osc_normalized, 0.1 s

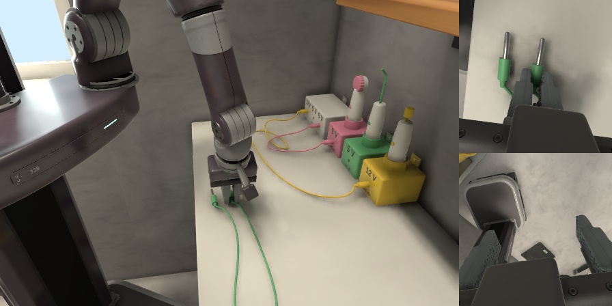R 262 -358 261, 0 0 -100, 0 -100 0, 94. L 358 166 22, -16 24 -96, 85 53 -1, 12. Base. Camera 584 -338 477, -35 78 -52, 92 38 -4

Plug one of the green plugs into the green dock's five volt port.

[0.000, 0.000, 0.000, 0.000, 0.000, 0.000, -1.00, 0.028, 0.046, 0.071, -0.019, 0.074, -0.147, 1.00, 0.000, 0.000, 0.000]
